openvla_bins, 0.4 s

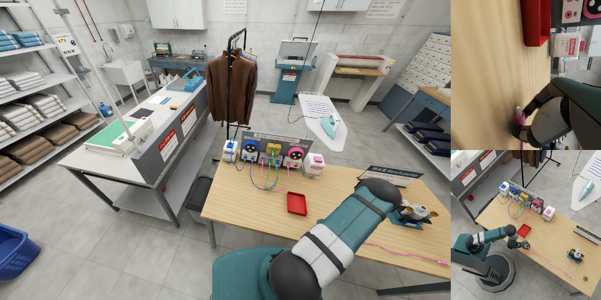R 572 462 838, 68 64 37, 25 -67 70, 4, tips 15 33 124, 16 60 126, 7 44 68. Base. Camera 1726, 0 -72 -69

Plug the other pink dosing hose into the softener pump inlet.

129 126 131 136 123 158 0 128 126 129 127 131 129 128 128 126 128 128 128
